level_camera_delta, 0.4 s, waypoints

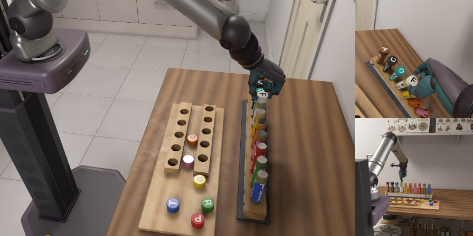R 236 526 705, 0 100 0, 98 0 19, 15, tips 14 26 124, 15 68 125, 7 44 68, -10 41 60, -21 40 55. Base. Camera 685, 0 65 76, 100 1 0

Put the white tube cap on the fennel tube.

R500519500500500500485t500505499i501495499m500500500r500500500l500500500 B500500500
